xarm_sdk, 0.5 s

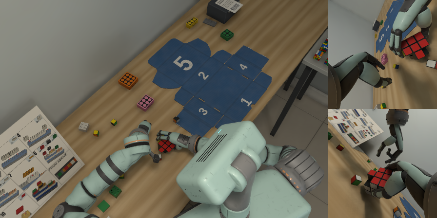R 449 -30 53, 46 31 -83, 69 46 55, 50, tips 13 10 104, 19 72 105, 6 72 105. L 501 42 103, 31 12 -94, -66 74 -12, 18, tips 13 -18 104, 13 -61 105, 6 -37 62. Base. Camera -49 247 1185, 47 -26 -84, -49 -87 -1
right.set_servo_cartesian([449.2, -30.2, 52.6, 146.4, -0.5, 123.9])
right.set_gripper_position(525)
right.move_thumb(12.6, 10.0, 104.4)
right.move_index(19.4, 72.5, 105.3)
right.move_middle(5.6, 72.4, 105.0)
left.set_servo_cartesian([500.7, 42.3, 102.7, -172.8, 18.1, -136.1])
left.set_gripper_position(189)
left.move_thumb(12.6, -18.1, 104.5)
left.move_index(12.9, -60.7, 105.5)
left.move_middle(5.5, -36.6, 62.0)
base.move(0.0, 0.0, 0.0)

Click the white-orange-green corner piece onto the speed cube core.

right.set_servo_cartesian([448.5, -31.5, 35.5, 147.1, -0.8, 123.1])
right.set_gripper_position(369)
right.move_thumb(18.5, 58.7, 83.0)
right.move_index(17.7, 44.0, 99.1)
right.move_middle(4.6, 45.9, 97.9)
left.set_servo_cartesian([500.8, 42.0, 102.2, -172.8, 18.1, -136.1])
left.move_thumb(12.7, -18.0, 104.5)
left.move_index(13.0, -60.0, 105.5)
left.move_middle(5.5, -36.5, 61.5)
base.move(-0.1, -0.1, 0.0)
